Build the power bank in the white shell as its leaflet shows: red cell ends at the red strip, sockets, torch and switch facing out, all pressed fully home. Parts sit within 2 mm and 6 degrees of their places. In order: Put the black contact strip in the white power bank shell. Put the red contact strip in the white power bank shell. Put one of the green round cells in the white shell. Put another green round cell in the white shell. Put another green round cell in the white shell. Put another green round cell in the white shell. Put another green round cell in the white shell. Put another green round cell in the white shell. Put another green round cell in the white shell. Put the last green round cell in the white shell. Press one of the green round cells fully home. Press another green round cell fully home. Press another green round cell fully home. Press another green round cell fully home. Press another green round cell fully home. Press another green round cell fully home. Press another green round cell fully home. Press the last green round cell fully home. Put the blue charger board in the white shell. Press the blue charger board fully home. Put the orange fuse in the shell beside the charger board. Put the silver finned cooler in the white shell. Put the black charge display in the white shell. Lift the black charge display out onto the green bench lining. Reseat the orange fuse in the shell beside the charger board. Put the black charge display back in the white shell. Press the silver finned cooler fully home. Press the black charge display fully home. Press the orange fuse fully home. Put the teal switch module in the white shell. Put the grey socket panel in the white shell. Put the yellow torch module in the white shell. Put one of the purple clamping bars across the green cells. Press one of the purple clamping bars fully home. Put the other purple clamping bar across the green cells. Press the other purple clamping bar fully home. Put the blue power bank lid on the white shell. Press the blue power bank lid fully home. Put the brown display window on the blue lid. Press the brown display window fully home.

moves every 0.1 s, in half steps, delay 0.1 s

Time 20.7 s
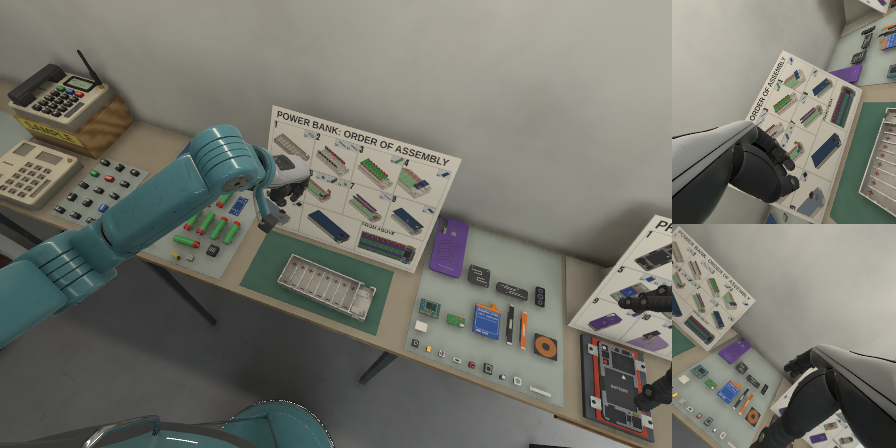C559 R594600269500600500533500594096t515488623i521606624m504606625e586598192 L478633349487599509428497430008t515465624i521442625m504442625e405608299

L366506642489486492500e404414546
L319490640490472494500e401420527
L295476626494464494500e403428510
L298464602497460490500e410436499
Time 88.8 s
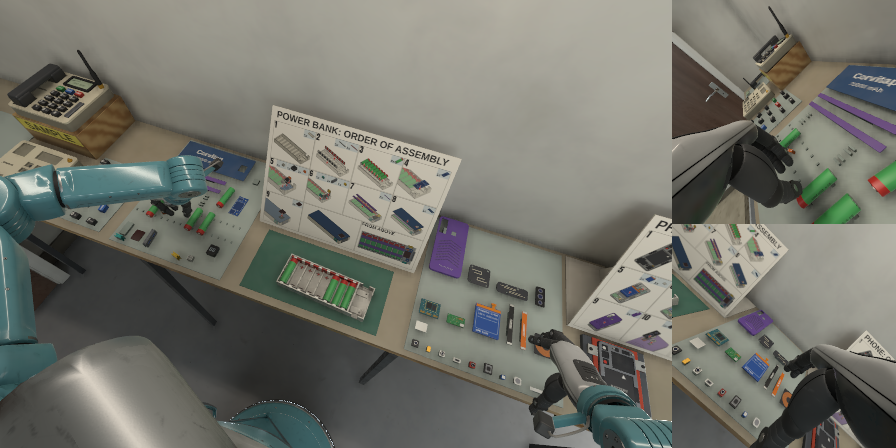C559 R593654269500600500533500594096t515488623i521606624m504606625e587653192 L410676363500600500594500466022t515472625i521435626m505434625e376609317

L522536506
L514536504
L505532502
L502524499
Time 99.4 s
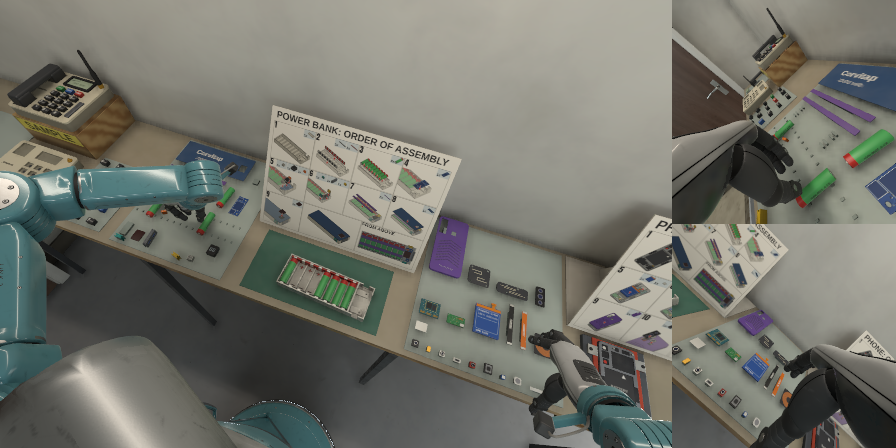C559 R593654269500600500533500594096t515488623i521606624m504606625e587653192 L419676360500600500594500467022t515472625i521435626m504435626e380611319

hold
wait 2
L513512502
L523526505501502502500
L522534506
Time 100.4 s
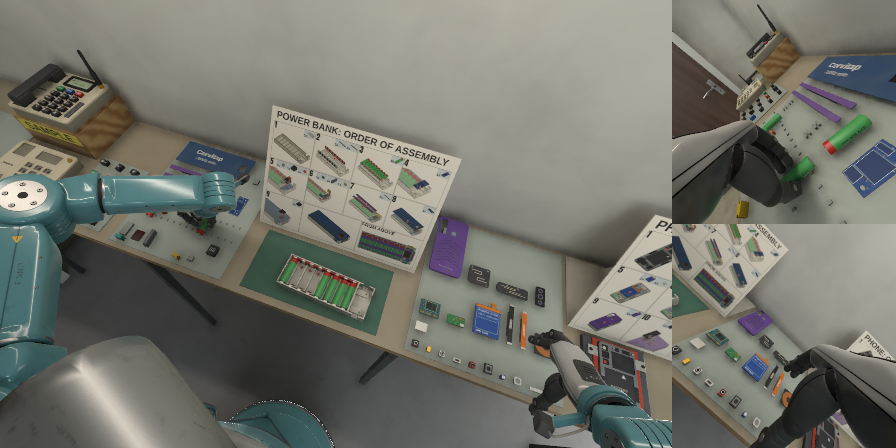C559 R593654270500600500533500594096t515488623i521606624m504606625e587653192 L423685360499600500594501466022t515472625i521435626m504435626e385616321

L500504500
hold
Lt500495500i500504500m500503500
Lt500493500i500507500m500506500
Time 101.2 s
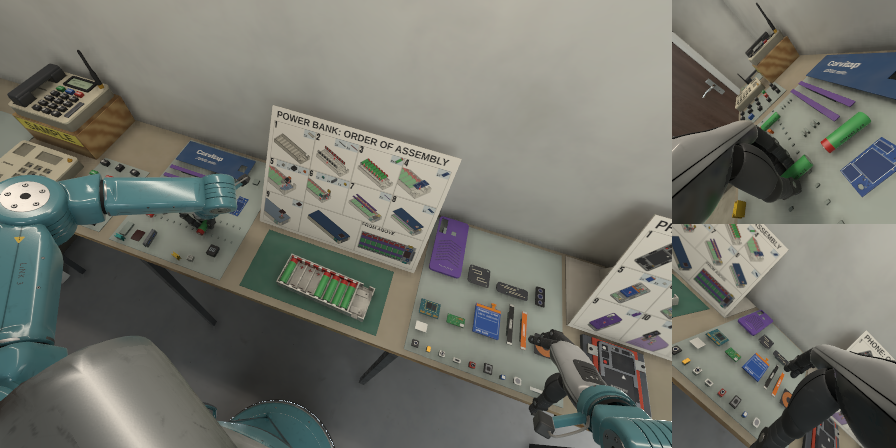C559 R593654270500600500533500594096t515488623i521606624m504606625e587653192 L423686360499600500594501466015t515470625i522440626m504440626e385616321

Lt502485496i499506498m500502499
hold
Lt501488496i500507497m500503498
hold
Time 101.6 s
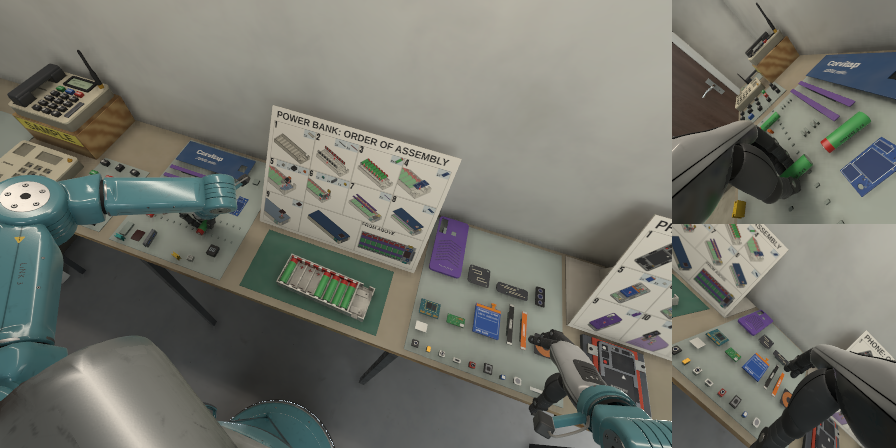C559 R593654269500600500533500594096t515488623i521606624m504606625e587653192 L423686360499600500594501466014t515468625i521439626m504439626e385616321

hold
L500480500
L502460499500504500500
L512456493500516500500
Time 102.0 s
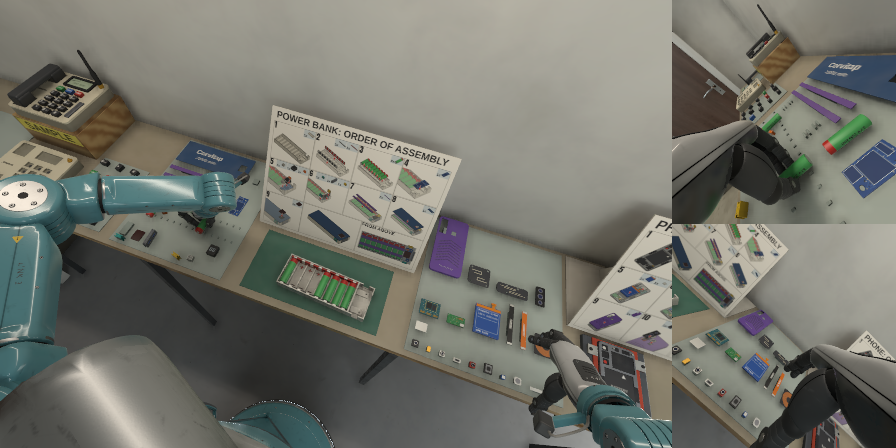C559 R593654270500600500533500594096t515488623i521606624m504606625e587653192 L423682360500600500594501465014t515468625i522439626m504439625e384614321

L526464486500532500500e493472495
L542472477502554499500
L553476471502570499500
L558480468501576497500
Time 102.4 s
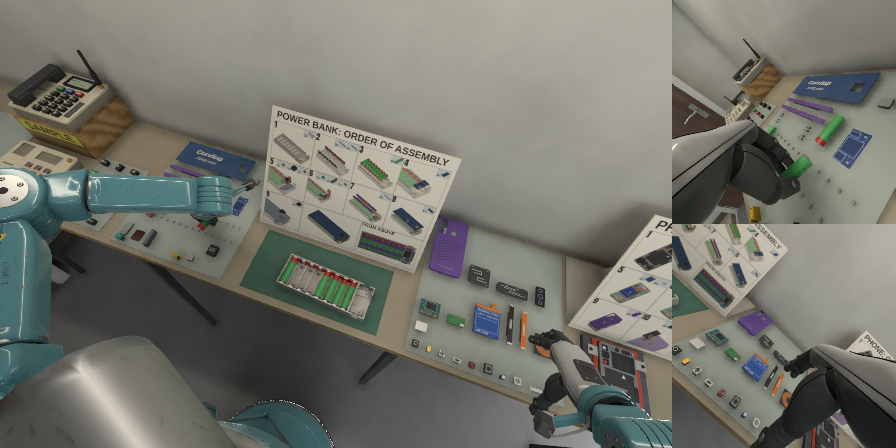C559 R594654269500600500533500594096t515488623i521606624m504606625e587653192 L431675356500600501575501434014t515468625i522439626m504439625e382610320

L560482467499576498500e482486492
L560484467501576497500e484484491
L560486467501578497500e481490490
L560488467498578496500e481494490
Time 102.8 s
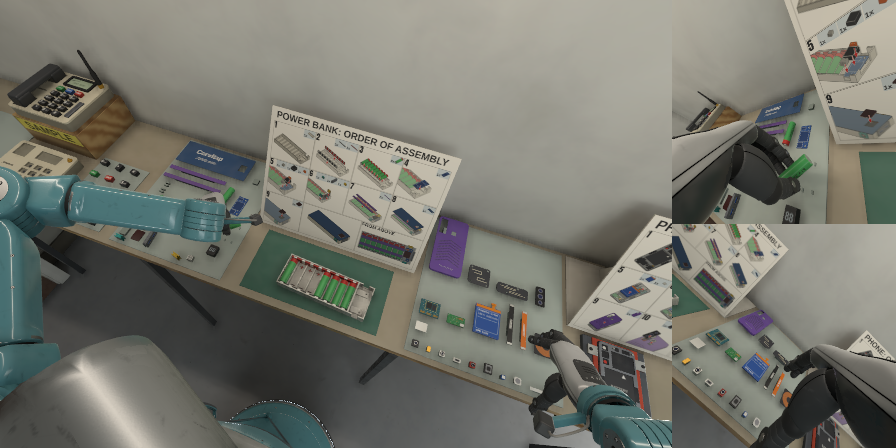C559 R594654269500600500533500594096t515488623i521606624m504606625e587653192 L444671349502600501527501404014t515468625i522439625m504439625e378607318

L558490468498576496500e481494490
L561492469500576496500
L561496469500578496500
L561500469498578496500
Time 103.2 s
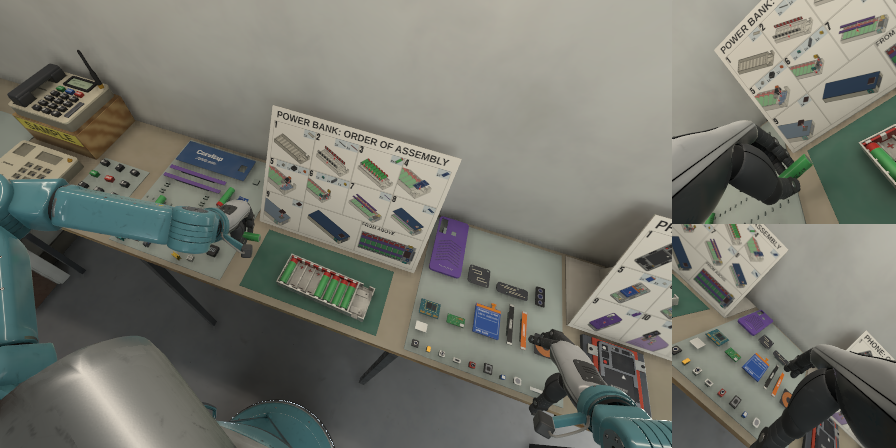C559 R593654269500600500533500594096t515488623i521606624m504606625e587653192 L457670342503600499470500405014t515468625i522439625m504439625e375607316

L559502470496576497500e503496501
L559504470496576497500
L561506469498578496500
L561510469496578497500
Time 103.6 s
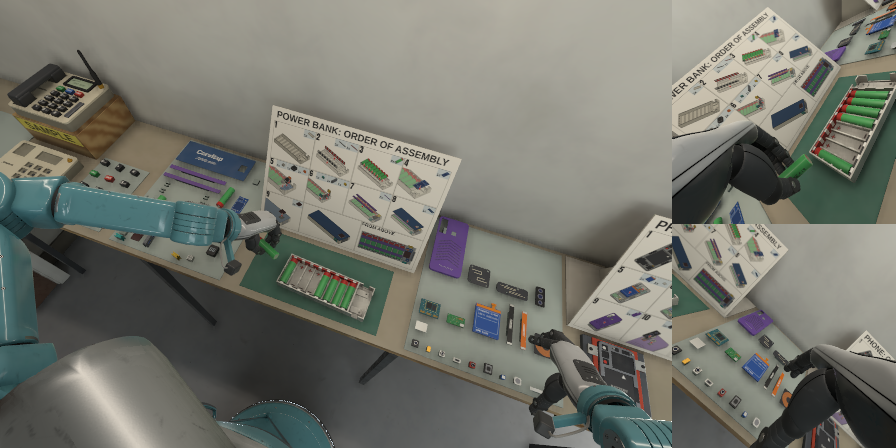C559 R593654269500600500533500594096t515488623i521606624m504606625e587653192 L470671335503600496423499437014t515468625i522439625m504439625e378606318

L562512471496578497500
L562514471496576497500
L561516469496576497500
L562518468497578499500
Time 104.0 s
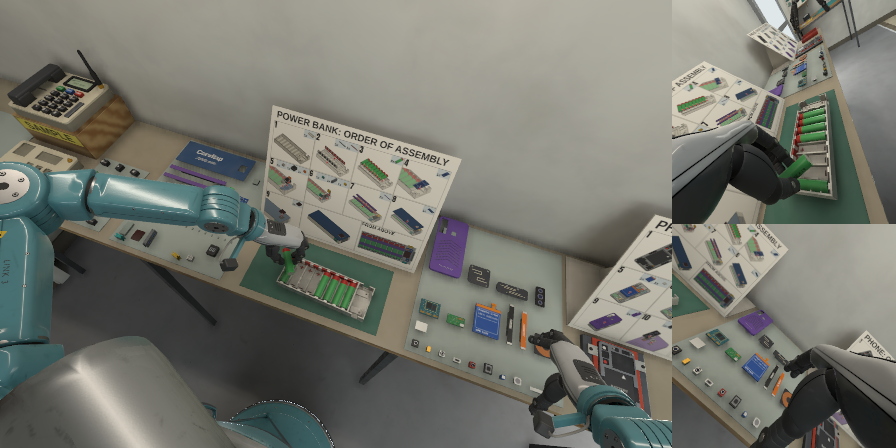C559 R593654269500600500533500594096t515488623i521606624m504606625e587653192 L482674328500600492401499488014t515468625i522439625m504439625e389609322

L561520469497576499500
L552516474499564498500
L539512479499550498500
L521506488500528500500
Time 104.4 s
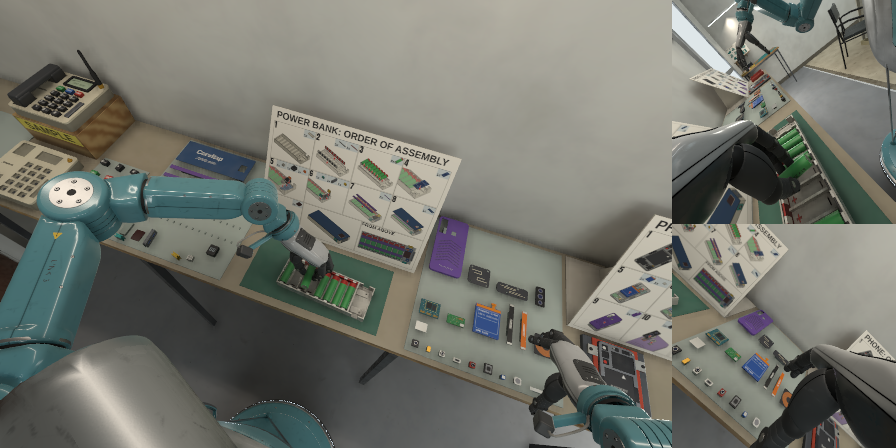C559 R594654270500600500533500594096t515488623i521606624m504606625e587653192 L493677323497600491406500535014t515468624i522439625m504438625e404619325

hold
hold
L498500501500500500500
hold
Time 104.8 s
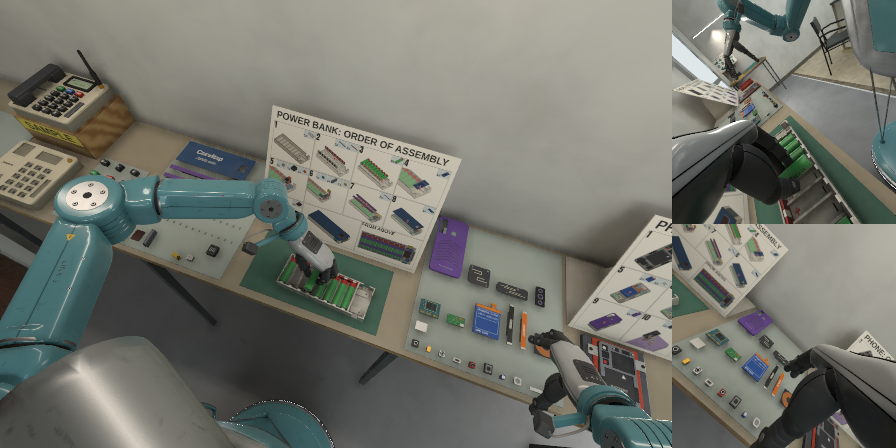C559 R593654270500600500533500594096t515488623i521606624m504606625e587653192 L494677322496600492408500539014t515468624i522439625m504438625e406620325

hold
hold
L500512500502500499500e500500500
L499522503504502498500e500506500
L499518503e503508501
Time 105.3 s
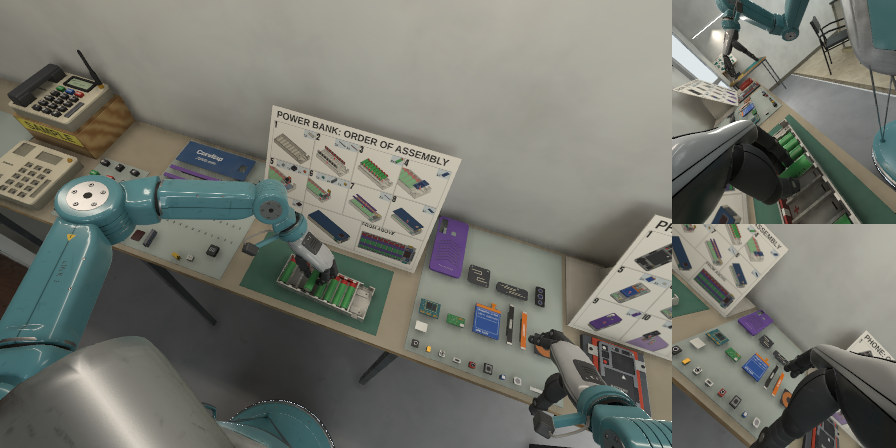C559 R593654269500600500533500594096t515488623i521606624m504606625e587653192 L494680323496600493408500540014t515467624i522439625m504438625e406620325

L502508504499500498500e500506500
L499504503499500489500t502489497i499508498m500504499e486514499
L496504502497500479500
L494506501497500474500
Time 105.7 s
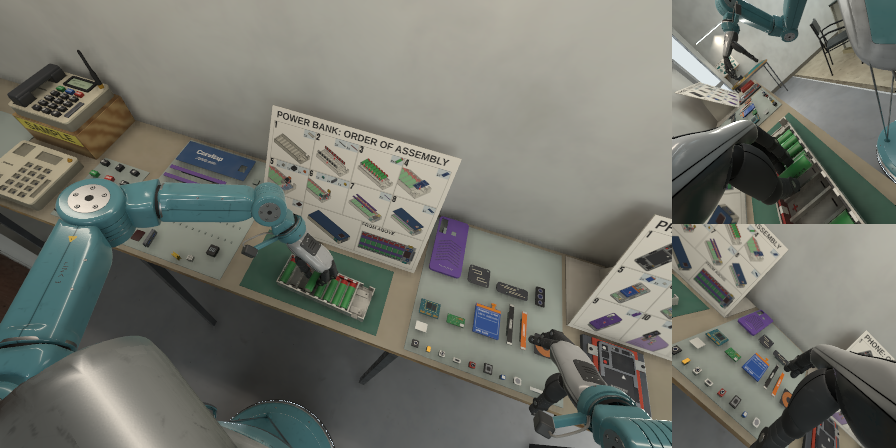C559 R593654269500600500533500594096t515488623i521606624m504606625e587653192 L494681323507599492409510540014t515468625i521439626m504439625e403624325

L494508501497500474500
L493508499497498474500
L493508499498498476500t501491498i499506498m500503499
L496504500499498485500t500497499i500502499m500501499
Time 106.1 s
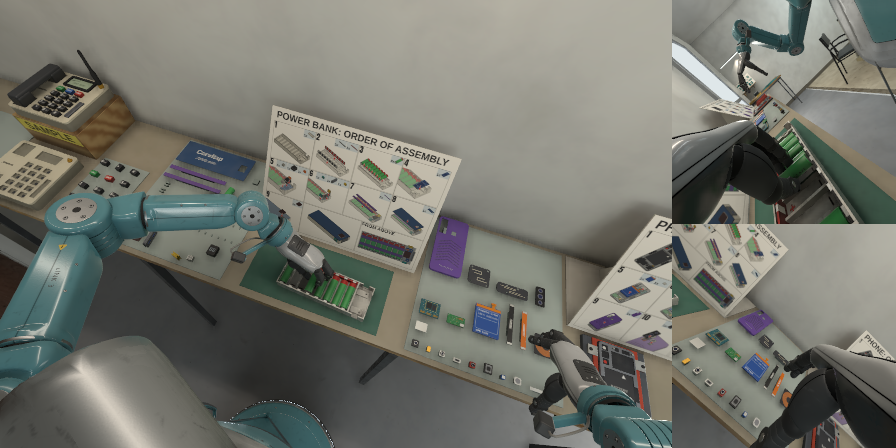C559 R593654270500600500533500594096t515488623i521606624m504606625e587653192 L494683323523597490411525539014t515468625i521439626m504439625e394632323

Lt500501500i500499500m500499500
Lt500501500m500498500
Lt500501500i500498500m500498500
Lt500502500i500497500m500497500
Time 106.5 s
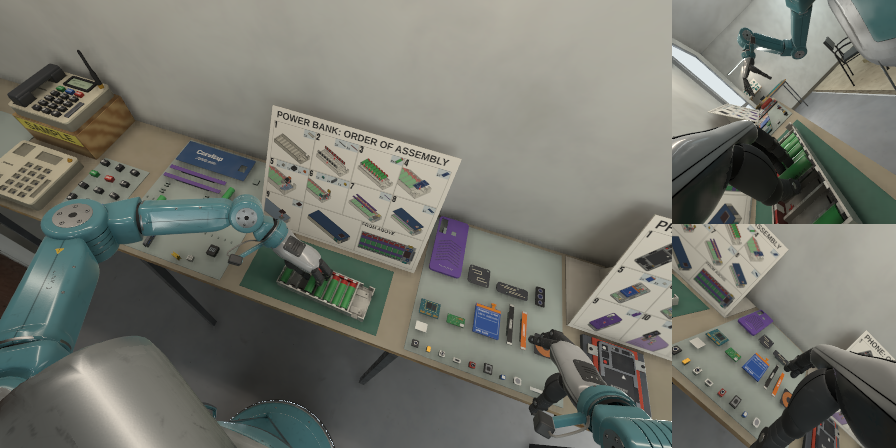C559 R593654270500600500533500594096t515488623i521606624m504606625e587653192 L494683323525596490412527538018t515470625i521438626m504437625e393633322

Lt500503500i500496500
Lt500502500
hold
Li500498500
Li500498500
Li500498500
Li500498500
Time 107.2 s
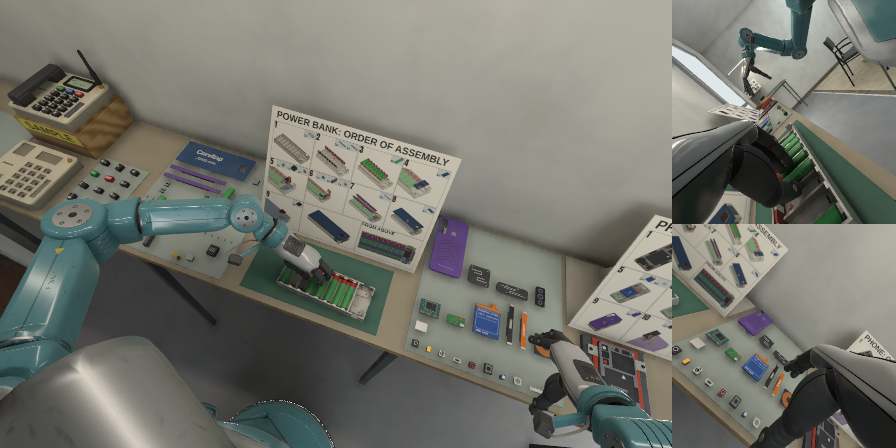C559 R593654270500600500533500594096t515488623i521606624m504606625e587653192 L494683323525596490412527538023t514472625i521433626m504435625e393633322

hold
Li500500501
L500498500i500501500
L498482501
L493464504500494500500e488472502
L474464512501478502500t501500500
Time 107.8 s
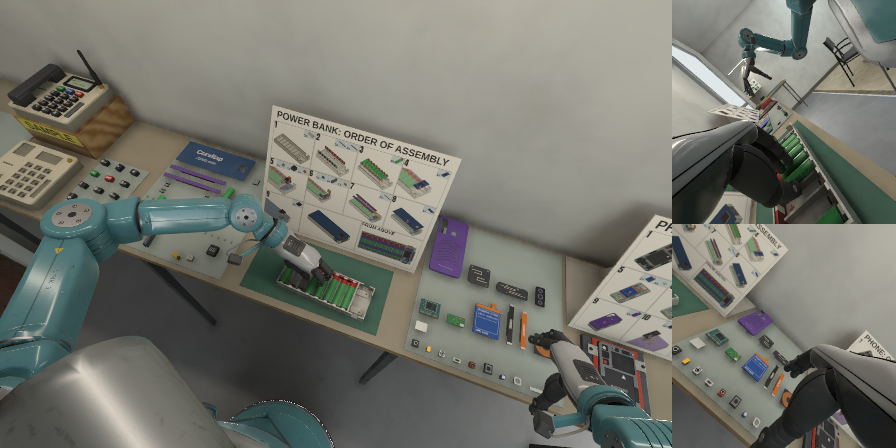C559 R594654270500600500533500594096t515488623i521606624m504606625e587653192 L493680323525596490412527538023t514472625i521434626m504435625e392630322

L454474521502462504500
L437482527500448504500i500501500
L427482533500438504500
L424482532498436505500
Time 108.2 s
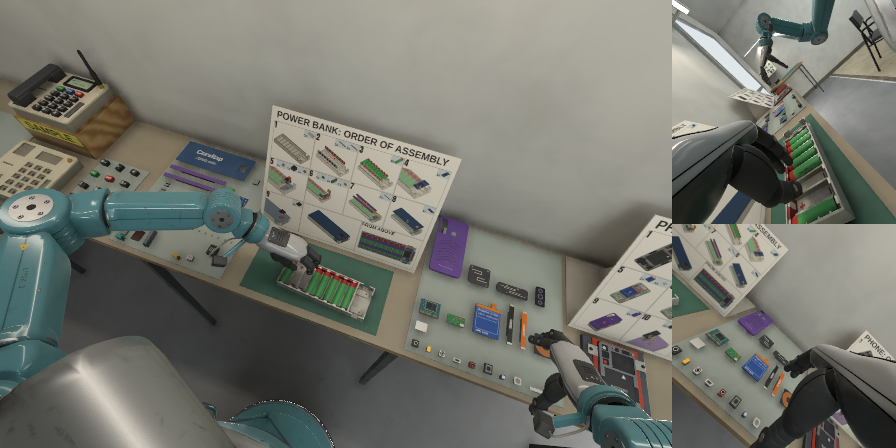C559 R593654270500600500533500594096t515488623i521606624m504606625e587653192 L483675328524597499403524509023t515472625i521434626m504435625e377619318

L427482529498436505500e431484462
L425484534498434505500
L419486540498428505500
L414486543496424505500
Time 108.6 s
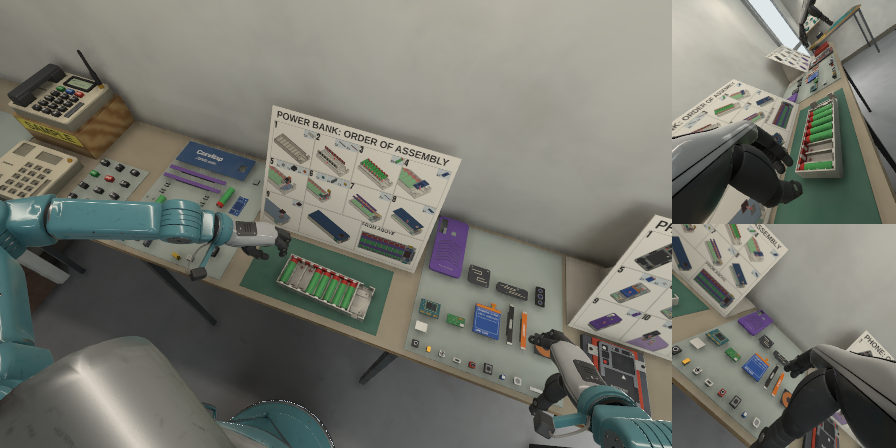C559 R593654270500600500533500594096t515488623i521606624m504606625e587653192 L466671336519598509410520463022t515472625i521435626m504435625e363618310

L412488544496422505500
L412492544494422506500
L412494544494422506500
L412496544494422506500e492492493
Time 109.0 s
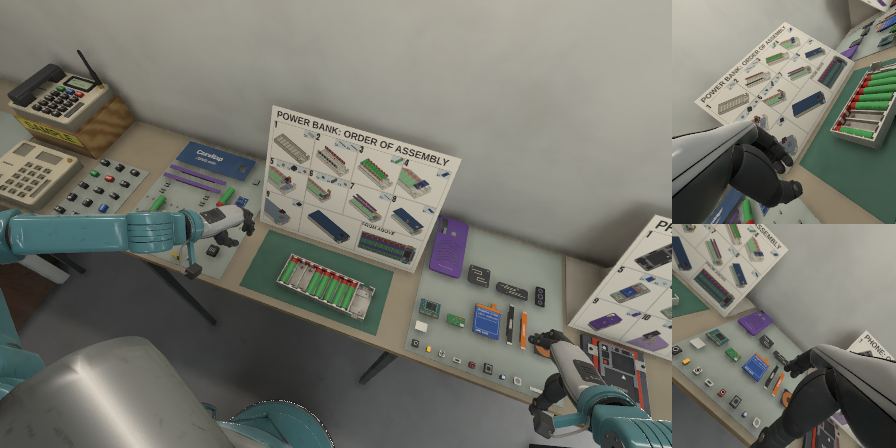C559 R593654269500600500533500594096t515488623i521606624m504606625e587653192 L447669345509599513444516419022t515472625i521435626m504435625e356619304

L412500544493422504500e496492497
L411502546493422504500e498496501
L410506545492422502500e508498507
L410510545494422501500e509500509
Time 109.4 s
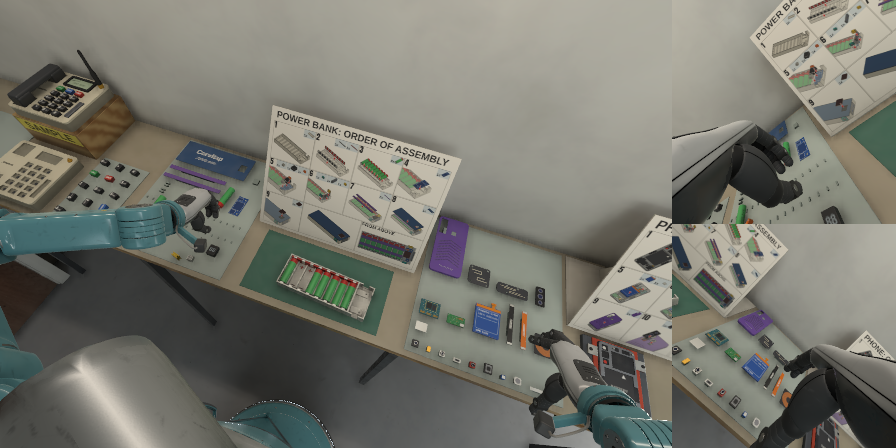C559 R593654269500600500533500594096t515488623i521606624m504606625e587653192 L427669354501599511497511401022t515472625i521435626m504435625e356618303

L411512546494422501500e510500510
L410514545493422499500
L410516545492422498500
L410518545494422497500e519498517
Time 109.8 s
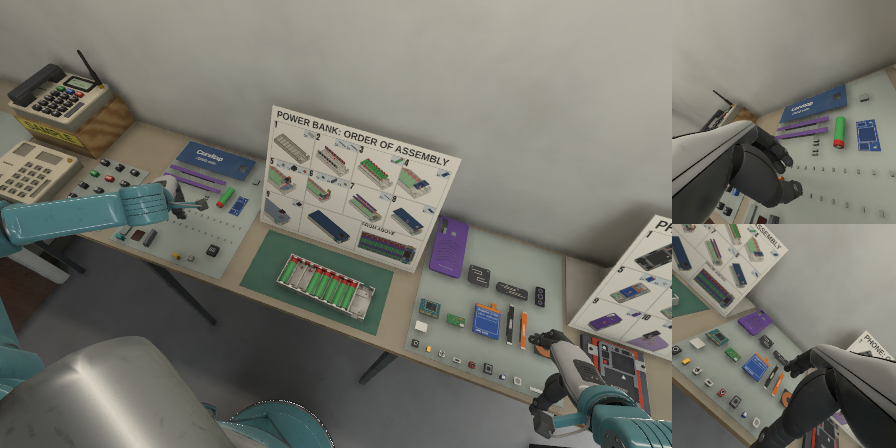C559 R593654269500600500533500594096t515488623i521606624m504606625e587653192 L408671363498600505552506415022t515472625i521435626m504435625e358618305

L409518546494422497500e522496520
L416516542496428497500
L430514531498442496500
L452512522499460498500
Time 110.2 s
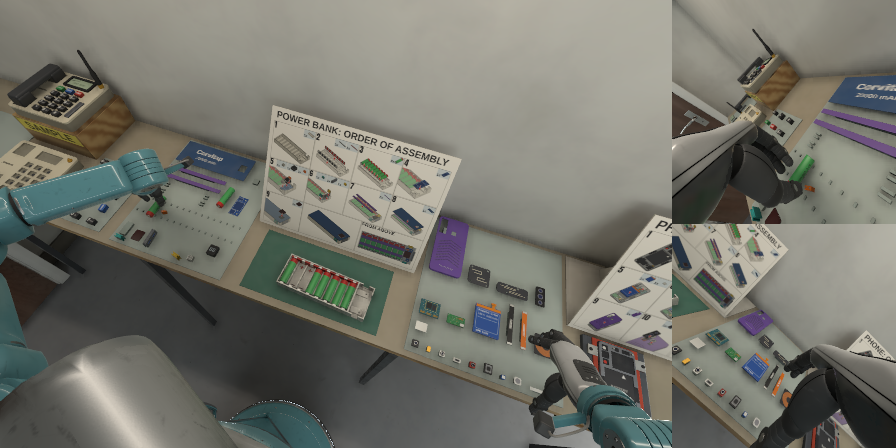C559 R593654270500600500533500594096t515488623i521606624m504606625e587653192 L389675372499600500589501454022t515472625i521435626m504435625e361618308

L476506511500480500500
L493500504500494500500
hold
hold
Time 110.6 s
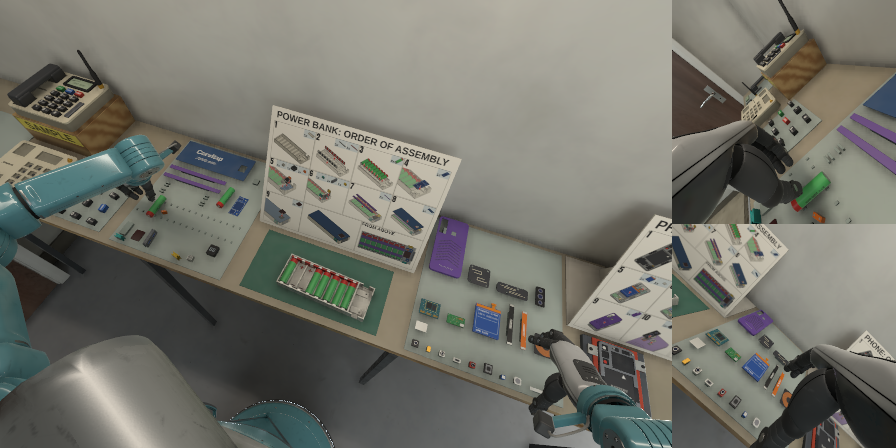C559 R593654269500600500533500594096t515488623i521606624m504606625e587653192 L385676374500600500594500467022t515472625i521435626m504435625e362619309

hold
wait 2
L514514504
L525526509
L523534508
